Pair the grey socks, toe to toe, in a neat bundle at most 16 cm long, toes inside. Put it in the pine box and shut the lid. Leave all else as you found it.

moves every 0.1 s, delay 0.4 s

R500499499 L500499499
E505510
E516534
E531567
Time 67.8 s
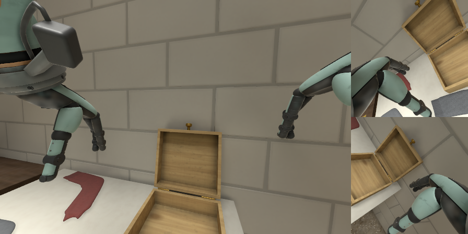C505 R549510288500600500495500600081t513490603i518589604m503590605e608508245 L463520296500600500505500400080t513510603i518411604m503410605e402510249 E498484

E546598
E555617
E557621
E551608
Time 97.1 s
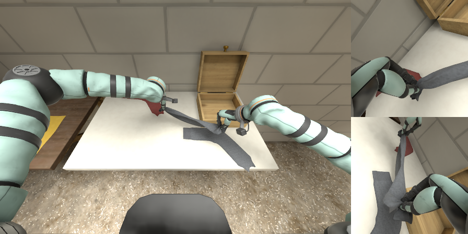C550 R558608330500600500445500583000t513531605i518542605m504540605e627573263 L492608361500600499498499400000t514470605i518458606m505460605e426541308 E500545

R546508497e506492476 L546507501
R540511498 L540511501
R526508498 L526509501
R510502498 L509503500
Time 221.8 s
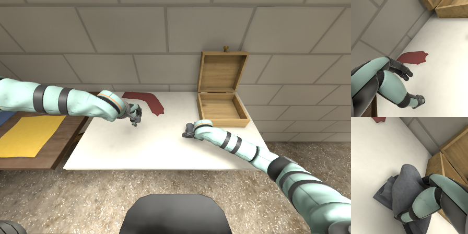C549 R529643343500600500509500600046t513518605i517573607m504580605e591603280 L458603335500600500491500400045t513489604i517432605m503431605e391530287 E500545

Rt499498502i500496500m500494501
Rt499496502i500498500
Rt499497501i500498500
Rt500497501i500499500
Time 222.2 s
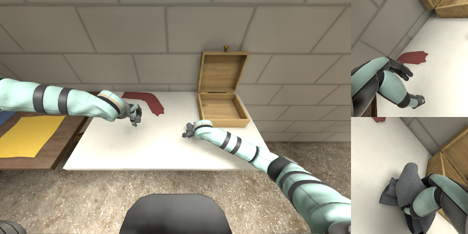C550 R529644343500600500509500600009t514535600i517554603m504558603e591603280 L458603335500600500491500400045t513489604i517432605m503431605e391530287 E500545

Rt500497501i500500501m500498501
Rt500497501m500499501
Ri501501501
hold
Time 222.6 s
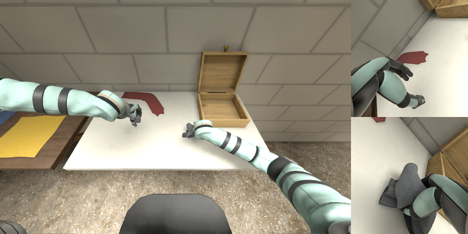C550 R529644343500600500509500600014t513528603i517553604m504556604e591603280 L458603335500600500491500400045t513489604i517432605m503431605e391530287 E500545

Rt500499500m500499500
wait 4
Rt500500501
hold
hold
hold
R500481499e501493506
R500462499e501489510
R499454499m500498500e499489512
R499454498e497489513
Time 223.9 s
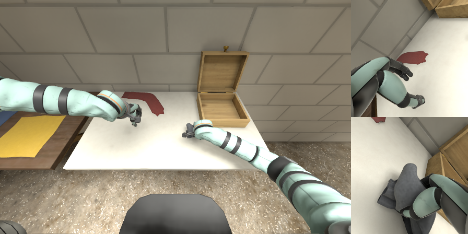C549 R529643343500600500509500600018t513524604i518554605m504556605e591603280 L458603335500600500491500400045t513489604i517432605m503431605e391530287 E500545

R500453499i500499500
R500453499
R499454499t500502500
R499457499
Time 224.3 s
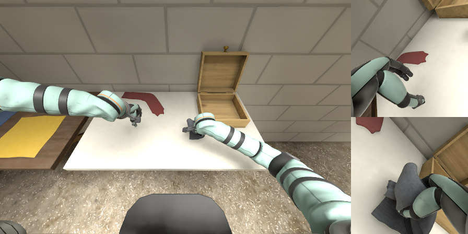C550 R529628343500600500509500600019t513523605i518555605m504555605e591599285 L458603335500600500491500400045t513489604i517432605m503431605e391530287 E500545

R500473499
Ri500498500
Rm500498500
hold
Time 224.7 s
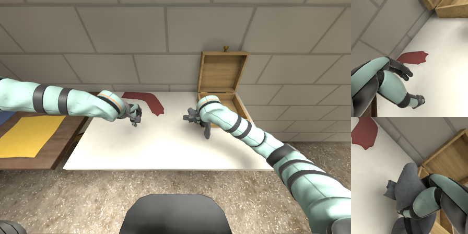C550 R529608343500600500509500600019t513523605i518555606m504555605e589592291 L458603335500600500491500400045t513489604i517432605m503431605e391530287 E500545

Rt500502499
Ri500498499
hold
hold
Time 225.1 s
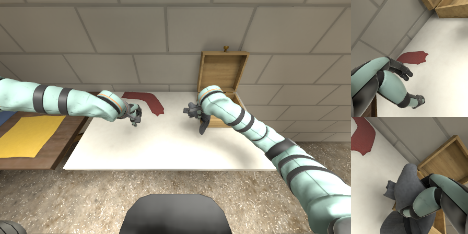C550 R529604343500600500509500600018t513524605i518554606m504554606e589591292 L458603335500600500491500400045t513489604i517432605m503431605e391530287 E500545

R500499498
hold
hold
hold
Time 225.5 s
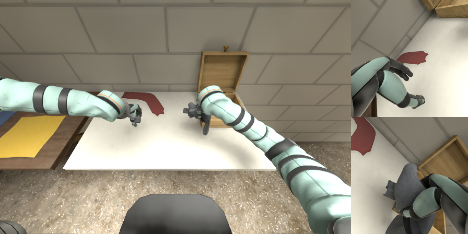C550 R529604343500600500509500600016t513524604i518553605m504554606e589591292 L458603335500600500491500400045t513489604i517432605m503431605e391530287 E500545

hold
hold
hold
hold
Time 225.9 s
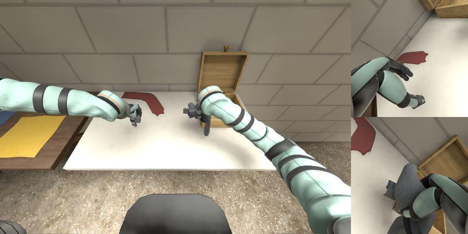C550 R529604343500600500509500600016t513524604i518553605m504554606e589592292 L458603335500600500491500400045t513489604i517432605m503431605e391530287 E500545

hold
hold
hold
hold
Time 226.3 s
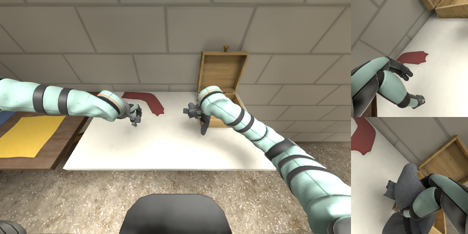C550 R529604343500600500509500600016t513524604i518553605m504554606e589592292 L458603335500600500491500400045t513489604i517432605m503431605e391530287 E500545

hold
hold
hold
hold
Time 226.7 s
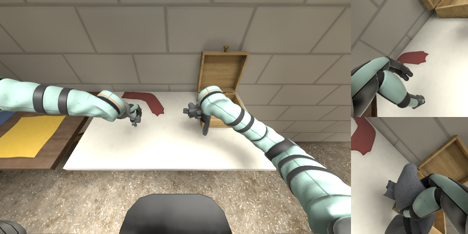C550 R529604343500600500509500600016t513524604i518553605m504554606e589592292 L458603335500600500491500400045t513489604i517432605m503431605e391530287 E500545

hold
hold
hold
hold
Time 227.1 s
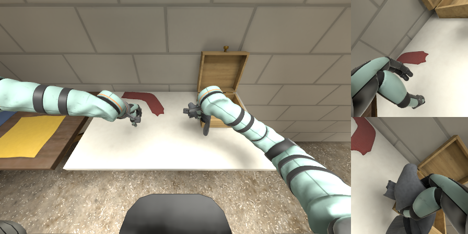C550 R529604343500600500509500600016t513524604i518553605m504554606e589592292 L458603335500600500491500400045t513489604i517432605m503431605e391530287 E500545

hold
hold
hold
hold
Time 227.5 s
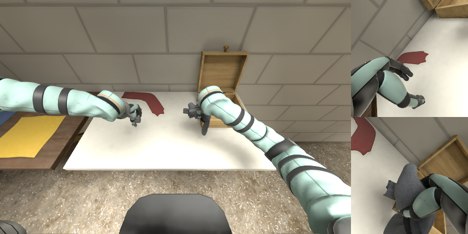C550 R529604343500600500509500600016t513524604i518553605m504554606e589592292 L458603335500600500491500400045t513489604i517432605m503431605e391530287 E500545

hold
hold
hold
hold
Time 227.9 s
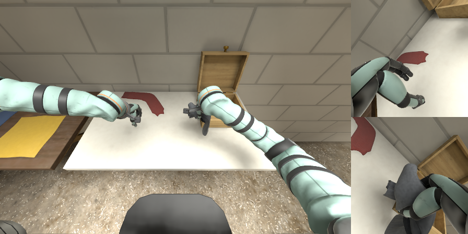C550 R529604343500600500509500600016t513524604i518553605m504554606e589592292 L458603335500600500491500400045t513489604i517432605m503431605e391530287 E500545

hold
hold
hold
hold
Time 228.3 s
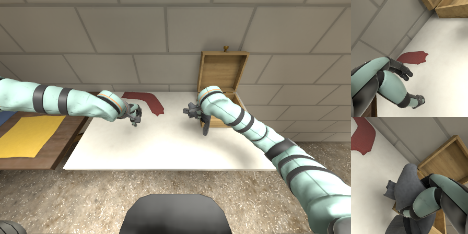C550 R529604343500600500509500600016t513524604i518553605m504554606e589592292 L458603335500600500491500400045t513489604i517432605m503431605e391530287 E500545

hold
hold
hold
hold
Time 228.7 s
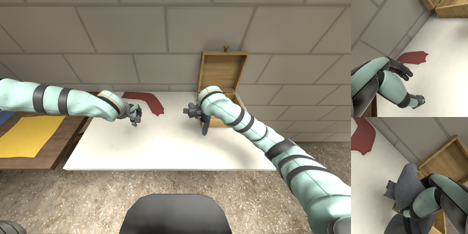C550 R529604343500600500509500600016t513524604i518553605m504554606e589592292 L458603335500600500491500400045t513489604i517432605m503431605e391530287 E500545

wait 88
B501499500
B502498500
B503497500
B504496500
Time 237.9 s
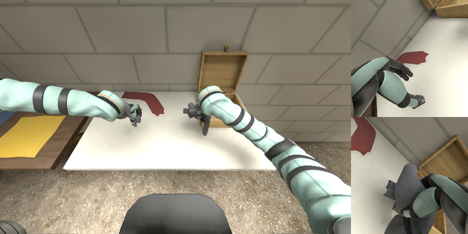C550 R529604343500600500509500600016t513524604i518553605m504554606e589592292 L458603335500600500491500400045t513489604i517432605m503431605e391530287 E500545

B505495500
B506494500
B506494500
B507494500
